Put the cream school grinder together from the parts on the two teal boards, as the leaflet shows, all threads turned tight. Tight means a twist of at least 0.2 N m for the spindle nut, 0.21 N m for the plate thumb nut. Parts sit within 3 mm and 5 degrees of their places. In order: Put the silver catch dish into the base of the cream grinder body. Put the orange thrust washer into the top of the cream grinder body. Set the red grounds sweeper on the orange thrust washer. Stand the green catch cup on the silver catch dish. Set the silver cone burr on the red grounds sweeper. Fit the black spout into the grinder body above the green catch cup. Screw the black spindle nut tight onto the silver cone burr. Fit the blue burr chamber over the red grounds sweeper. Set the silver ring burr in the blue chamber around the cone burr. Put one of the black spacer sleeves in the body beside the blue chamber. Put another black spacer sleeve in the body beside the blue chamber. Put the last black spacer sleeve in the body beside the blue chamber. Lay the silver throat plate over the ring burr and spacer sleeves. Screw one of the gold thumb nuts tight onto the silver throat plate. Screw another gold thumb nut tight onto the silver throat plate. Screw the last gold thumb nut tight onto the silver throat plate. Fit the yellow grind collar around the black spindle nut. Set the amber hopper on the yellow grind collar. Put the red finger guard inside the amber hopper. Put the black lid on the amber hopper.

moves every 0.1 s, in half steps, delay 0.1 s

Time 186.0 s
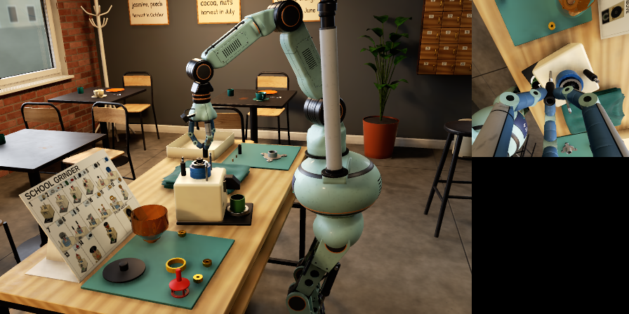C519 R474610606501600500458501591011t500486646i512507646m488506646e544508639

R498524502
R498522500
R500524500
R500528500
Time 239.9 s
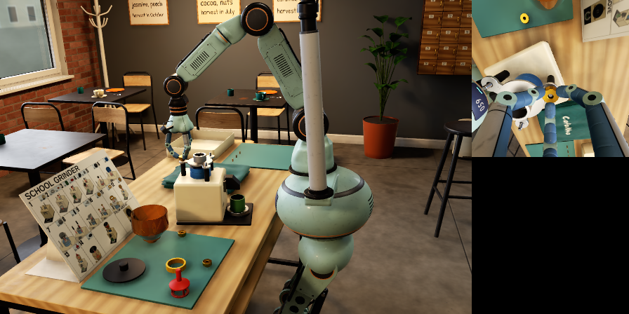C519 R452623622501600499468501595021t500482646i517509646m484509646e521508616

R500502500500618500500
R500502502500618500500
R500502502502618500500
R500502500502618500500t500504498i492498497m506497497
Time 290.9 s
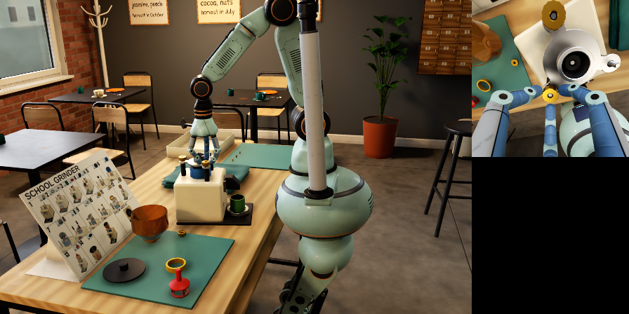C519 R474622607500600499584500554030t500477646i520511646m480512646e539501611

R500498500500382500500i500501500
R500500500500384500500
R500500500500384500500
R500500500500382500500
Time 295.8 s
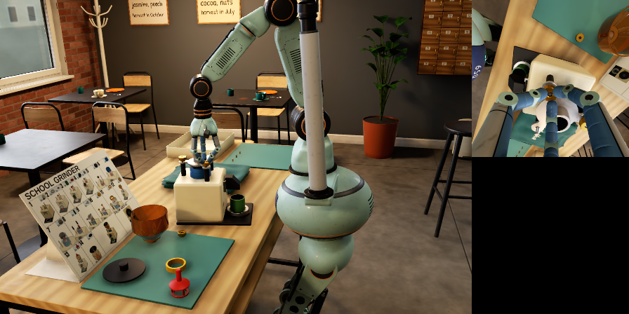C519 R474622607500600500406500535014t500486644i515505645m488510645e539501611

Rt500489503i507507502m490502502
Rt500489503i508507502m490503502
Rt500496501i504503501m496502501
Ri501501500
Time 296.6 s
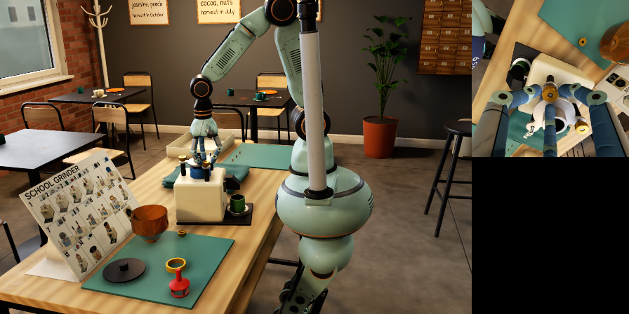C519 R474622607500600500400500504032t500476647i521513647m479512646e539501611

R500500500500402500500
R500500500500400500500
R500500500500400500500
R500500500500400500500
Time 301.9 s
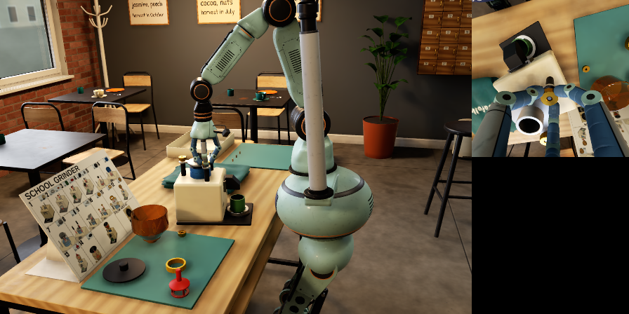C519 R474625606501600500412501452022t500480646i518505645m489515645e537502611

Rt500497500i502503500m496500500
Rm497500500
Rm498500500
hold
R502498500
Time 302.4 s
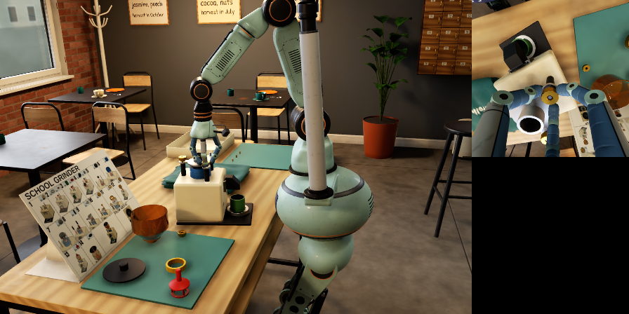C519 R474624607500600500412500453028t500477646i520508645m485516646e537502611

R502484500
R500468500t500496500i503503500m495502500
R495454495i504504501m493500501
R490450487t500496500i504505501m493499501
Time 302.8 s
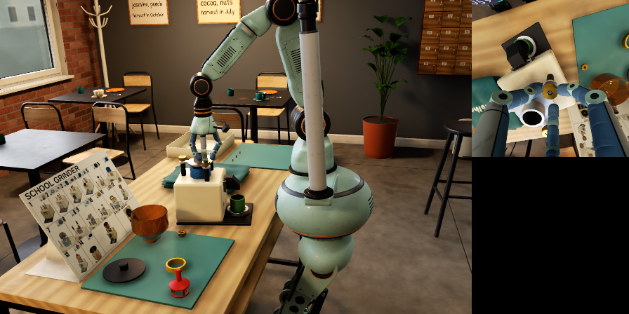C519 R474620606500600500412500453032t500475646i521509645m482516646e540501611

R475464467m495498501
R463490448498500500500
R453524438
R451554436496500503500
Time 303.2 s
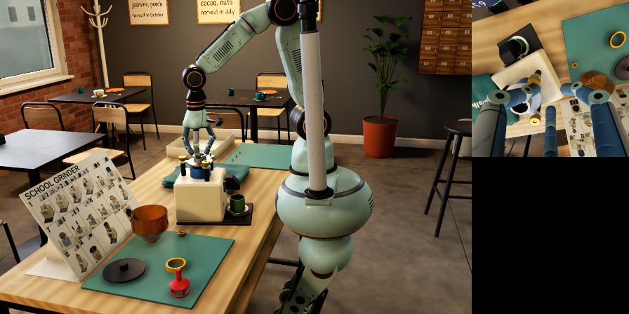C519 R466615596500600500412500453039t500472646i524513646m477514647e536502609

R453576438i500501500
R458584445496500503500
R466594454494500503500
R471600461
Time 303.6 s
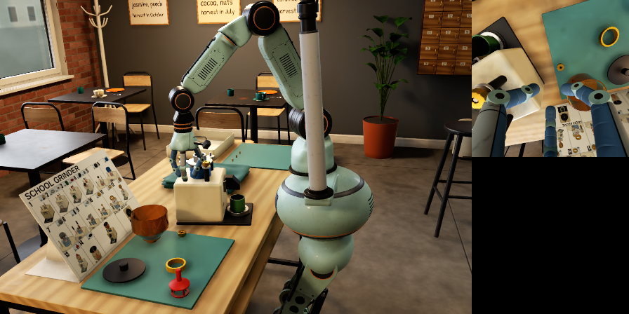C519 R458631585499600498412498453039t500472646i524514646m476514647e523507604

R478604471497500504500
R483606478497500504500
R490604485496500503500
R495596491496500503500
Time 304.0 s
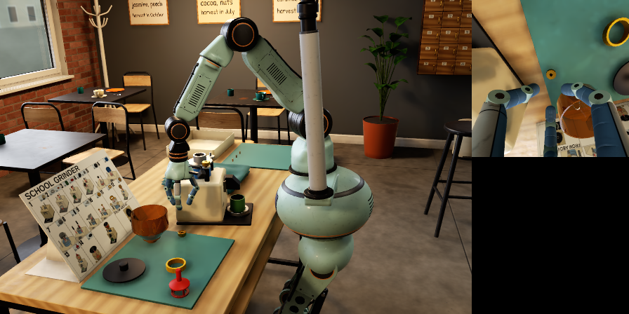C519 R453654579498600496412496453039t500472646i524514646m476514647e506519598

R497572496
R500548500
R500524500
hold
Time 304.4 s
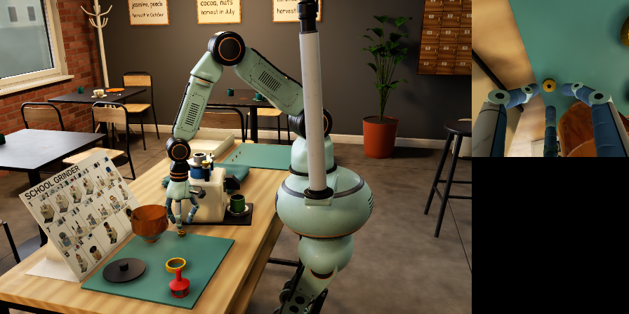C519 R453668578497600495412495453039t500472646i524514646m476514647e495529595

hold
hold
R500508500
R500520500
R500530500
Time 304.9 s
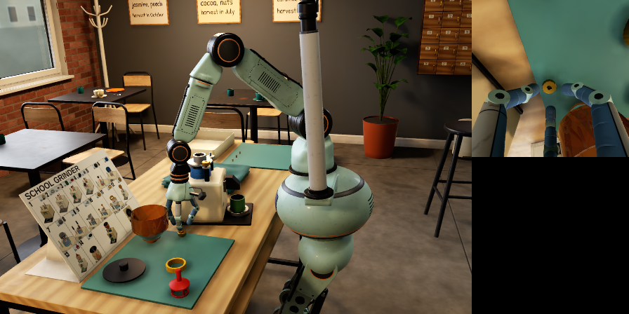C519 R453669578497600495412495453039t500472646i524514646m476514647e495529595

R502532500
R500528500
R500520502
hold
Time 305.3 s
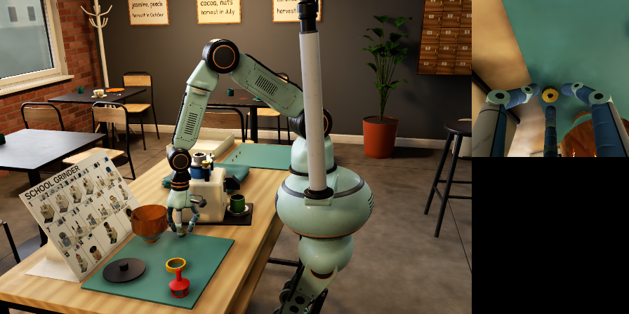C519 R453676578497600495412495453039t500472646i524514646m476514647e491534594

R500502500
Rt500505500i496498500m504497500
hold
Rt500505500m504497500
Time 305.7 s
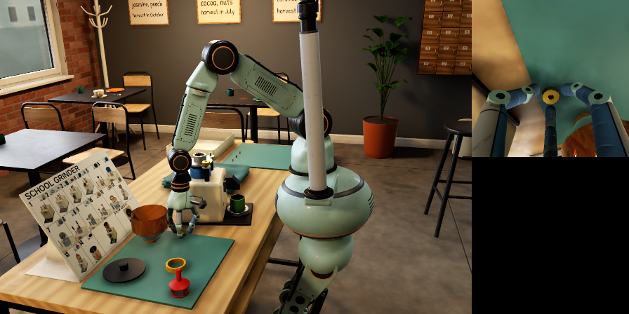C519 R453676578497600495412495453035t500474646i522513646m478513647e491535594

Rt500505500i496498500m504497500
Rt500505500i496498500m504497500
Rt500505500i496498500m505497500
Rt500499500i496497500m505497500
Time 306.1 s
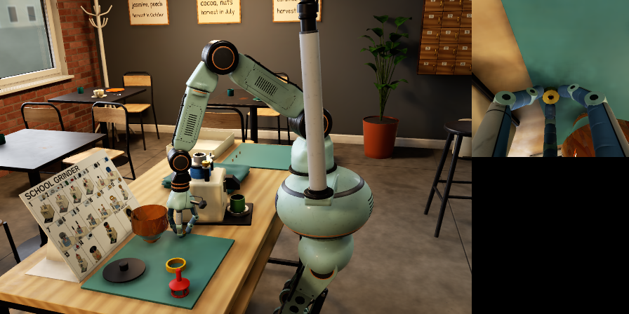C519 R453676578497600495412495453025t500480647i518511647m482510647e491534594

Rt500504498i496497498m505497497
Rt500510495i488493494m513493493
Rt500517492i481490489m519490488
Ri480489488m519490488
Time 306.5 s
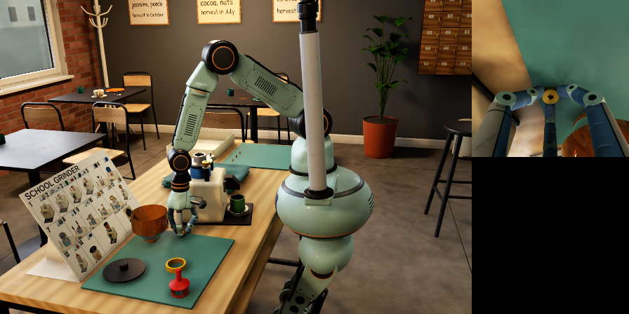C519 R453676578497600495412495453022t500482646i517510646m484509646e491535594

hold
hold
R500486500
R500468500
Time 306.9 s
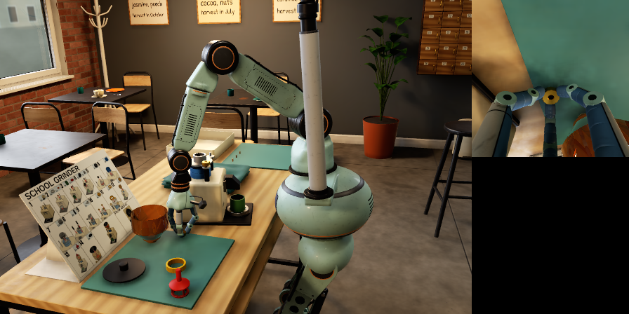C519 R453675578497600495412495453021t500482646i517509646m484509646e491534594

R504446501500494500500
R509428505500484500500
R515412510502468500500
R520404516504450499500
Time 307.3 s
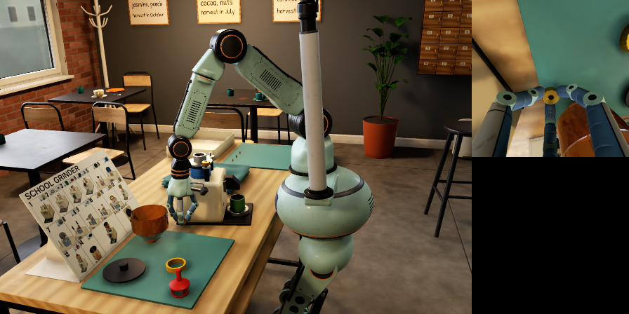C519 R455660579497600495419495442021t500482646i517509646m484509646e501523597

R527402521504434499500
R531404522504424499500
R533404524504420499500
R534408526504420497500
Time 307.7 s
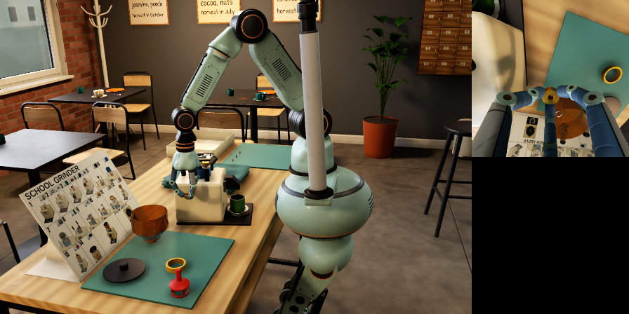C519 R460641583499600496454496411021t500482646i517509646m484509646e513513601

R537410534502420498500
R537414539502420498500
R535424554502422498500
R533434568501420496500i480491489m518490490
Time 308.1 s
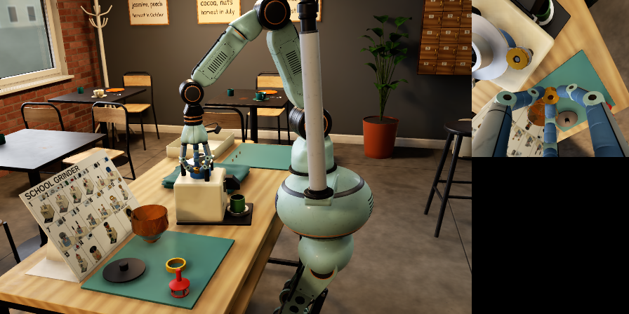C519 R468621591501600497513497401021t500482646i517509646m484509646e531504607

R527454583501420496500
R520470592501422496500
R515486601499424496500
R511502601499430496500
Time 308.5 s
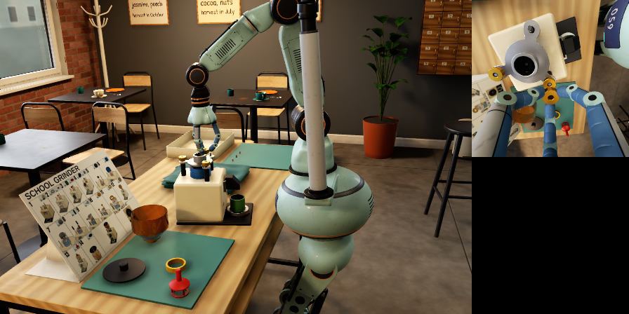C519 R474612612505600498571495430021t500482646i517510646m484509646e544500612

R507512598499446496500
R504516588502464498500
R501516566502482500500
R500514544502492500500
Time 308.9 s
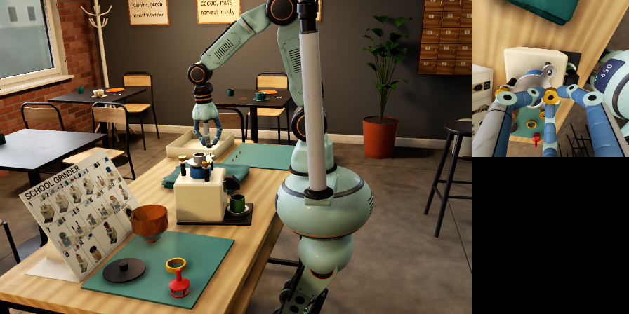C519 R476615631507600499589493454021t500482646i517510646m484509646e541501616

R499508520
R499502506
hold
hold
R500512500
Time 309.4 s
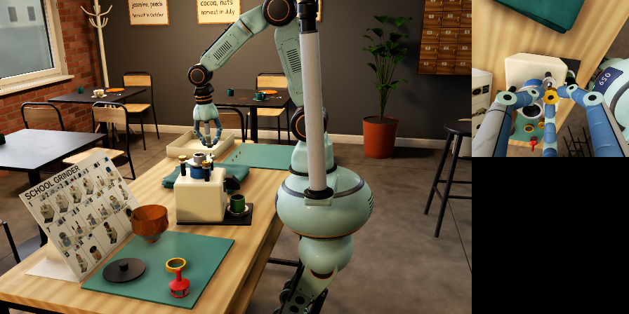C519 R476616633507600500589494455021t500482646i517510646m484509646e540501616

R500522500
R498524500i480489488m519490489
R498522500
R500520500
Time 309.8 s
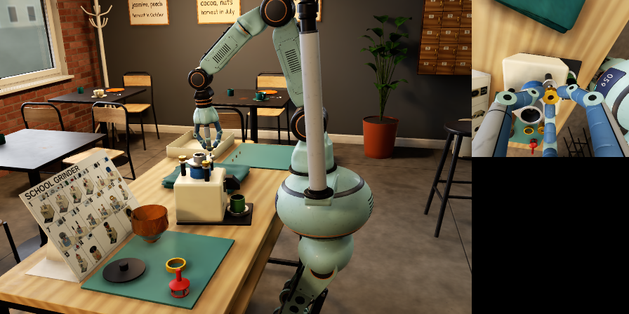C519 R475620633507600500589494455021t500482646i517510646m484509646e537502617

R502516500
R500508500
hold
hold
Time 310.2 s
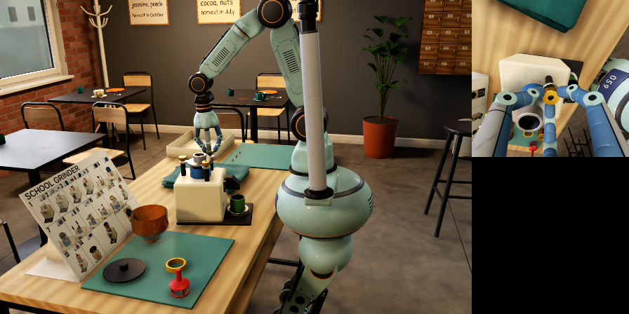C519 R476623633507600500589494455021t500482646i517510646m484509646e535503617

R500502500t500507497i490494495m510495495
Rt500499500i499500500m501500500
Rt500498500i502501500m498501500
Rt500497500i503502500m497501500
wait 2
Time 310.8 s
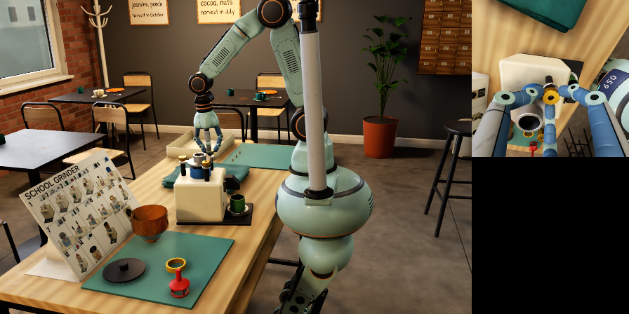C519 R476623633507600500589494455027t500479646i520512646m481510646e535503617

R500498500500502502500t500498500i500499500m499501500
R502494500499504506500i500499500
R502494502499506508500m499502500
R502496502499506510500t500499500i501500500
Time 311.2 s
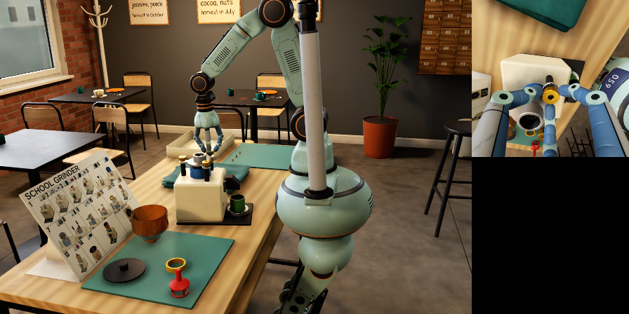C519 R476622633504600499588496453029t500477646i520511646m480511646e536502617

R502500500t500503501i497498501m504498501
R500502500500502502500
Rt500504500i496498500m504497500
R500502500t500505500i495498500m502499499
